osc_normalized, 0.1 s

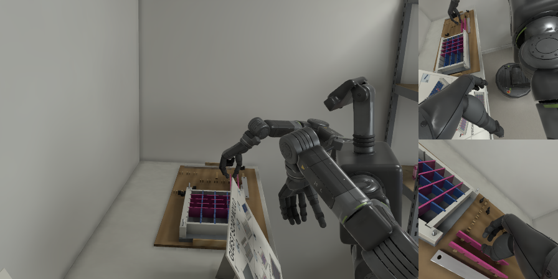R 499 -281 82, 0 0 -100, 97 24 0, 11, tips 15 34 124, 24 60 125, 6 60 125, -10 40 66, -21 39 60. L 176 322 202, -39 16 -91, -42 84 33, 96, tips 15 12 123, 21 -106 124, 4 -106 125, -13 -107 122, -28 -104 102. Base. Camera 196 1338 659, 23 -94 -25, -97 -25 4

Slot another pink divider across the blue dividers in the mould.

[0.002, -0.002, -0.004, -0.004, 0.004, -0.005, 0.76, 0.000, 0.000, 0.000, 0.000, 0.000, 0.000, 0.000, 0.000, 0.000, 0.000, 0.000, 0.000, 0.000, 0.000, 0.000, -0.001, -0.002, 0.001, 0.000, 0.000, 0.000, -1.00, 0.000, 0.000, 0.000, 0.000, 0.000, 0.000, 0.000, 0.000, 0.000, 0.000, 0.000, 0.000, 0.000, 0.000, 0.000, 0.000, 0.000, 0.000]
